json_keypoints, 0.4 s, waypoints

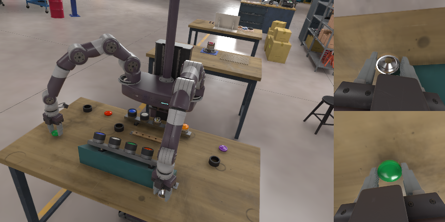R 381 -483 884, 0 1 -100, 0 -100 -1, 50. L 545 222 902, 1 0 -100, -26 -97 0, 50. Base. Camera 1203 393 1752, -82 -24 -53, -34 94 10
{"right": {"points": [381.0, -484.0, 1004.2, 380.4, -448.4, 884.4, 380.8, -518.3, 884.0]}, "left": {"points": [543.6, 221.7, 1022.1, 536.1, 187.9, 902.0, 554.1, 255.8, 902.3]}, "base": [0.0, 0.0, 0.000]}

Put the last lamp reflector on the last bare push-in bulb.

{"right": {"points": [380.9, -484.1, 1031.8, 380.5, -453.4, 912.0, 380.8, -513.4, 911.6]}, "left": {"points": [542.9, 221.8, 1162.7, 536.3, 192.7, 1042.6, 551.7, 250.9, 1042.8]}, "base": [-0.1, 0.0, 0.000]}
